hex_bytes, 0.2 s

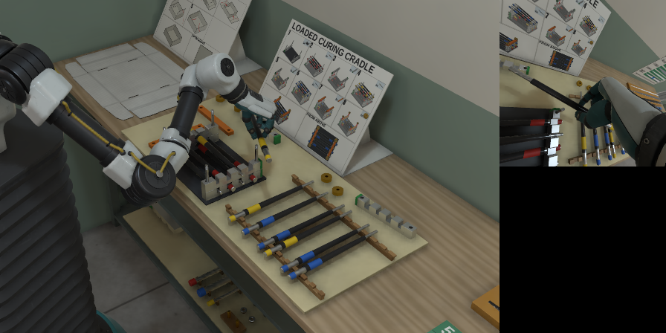R 20 971 1461, 0 100 0, 99 0 17, 3, tips 15 34 124, 16 59 125, 7 45 63, -10 42 56, -22 42 51. Base. Camera 1138, 0 59 81, 100 0 0

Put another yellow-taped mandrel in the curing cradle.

9557458108017EC635FFF800800800800800800800800800800800800800800800800800800
